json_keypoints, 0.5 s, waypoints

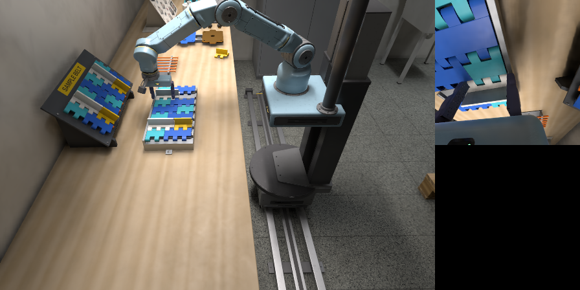R 675 178 73, 1 -1 -100, 100 0 1, 72. Base. Camera 407 1194 738, 1 -73 -68, -100 0 -1
{"arm": {"points": [673.8, 179.6, 192.7, 628.7, 178.4, 72.4, 720.7, 178.1, 73.0]}, "base": [0.0, 0.0, 0.000]}

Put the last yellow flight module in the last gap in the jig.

{"arm": {"points": [629.1, 103.9, 240.3, 585.4, 95.8, 119.7, 676.4, 109.6, 120.9]}}
